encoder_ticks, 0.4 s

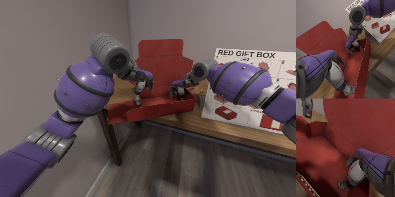R joints 119 28 -78 67 78 -58 5, 704 -89 17, 1 1 -100, 83 56 1, 34, tips 15 13 124, 15 80 126, 6 43 74, -10 40 66. L joints 95 21 -33 111 41 -101 22, 579 58 112, 13 -1 -99, -88 45 -12, 51, tips 15 -2 124, 15 -92 125, 6 -44 74, -10 -40 66. Torso joints 269. Base. Head 6 34. Camera 213 9 349, 82 8 -56, 10 -100 0
3405,2369,1156,2812,2938,1390,2104,34,15,13,124,15,80,126,6,43,74,-10,40,66,3125,2282,1677,3307,2516,896,2298,51,15,-2,124,15,-92,125,6,-44,74,-10,-40,66,269,0,0,2048,2112,2439

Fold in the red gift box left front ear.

3396,2368,1151,2810,2933,1396,2107,33,18,13,125,16,80,125,6,43,74,-10,40,66,3141,2317,1686,3314,2666,893,2169,51,15,-2,124,15,-92,125,6,-44,74,-10,-40,66,269,0,0,2048,2112,2439
